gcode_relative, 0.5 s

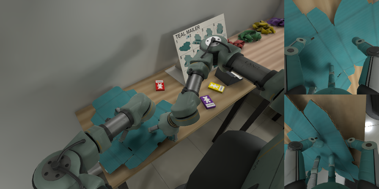R 421 -53 25, 38 1 -93, -46 87 -18, 44, tips 0 -30 133, 26 15 132, -26 15 133. L 542 46 49, 43 4 -90, 90 0 43, 117, tips 0 67 146, 58 -33 146, -58 -33 146. Base. Camera 200 252 675, 49 -46 -74, -71 -70 -4

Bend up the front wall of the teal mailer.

T1 G91 G1 X-1.9 Y-0.7 Z-2.2 A0.6 B-0.3 C0.2 S44.4
T2 G91 G1 X-0.7 Y0.1 Z-22.7
